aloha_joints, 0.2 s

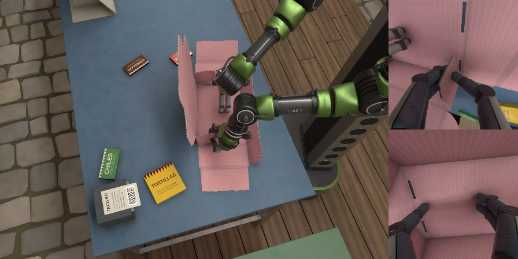R joints -43 22 45 -29 -94 -44, 425 34 18, 0 1 -100, -4 100 1, 87, tips 0 -55 144, 12 49 146, -12 51 146. L joints -1 -9 87 -25 -62 -73, 466 215 46, 35 -31 -89, 7 95 -31, 0, tips 0 4 143, 12 -10 148, -12 -9 145. Torso joints 807. Base. Camera 531 677 1105, 0 -43 -90, -100 -1 0
[-0.016, -0.157, 1.520, -0.445, -1.076, -1.280, 0.00, 0.000, 0.004, 0.143, 0.012, -0.010, 0.148, -0.012, -0.009, 0.145, -0.753, 0.375, 0.780, -0.500, -1.636, -0.766, 0.69, 0.000, -0.055, 0.144, 0.012, 0.049, 0.146, -0.012, 0.051, 0.146, 0.807, 0.000, 0.000, 0.000]

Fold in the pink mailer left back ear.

[-0.014, -0.130, 1.477, -0.433, -1.088, -1.300, 0.00, 0.000, -0.013, 0.135, 0.012, 0.013, 0.135, -0.012, 0.006, 0.138, -0.756, 0.408, 0.685, -0.507, -1.591, -0.734, 0.67, 0.000, -0.052, 0.145, 0.012, 0.051, 0.147, -0.012, 0.051, 0.147, 0.805, 0.000, 0.000, 0.000]
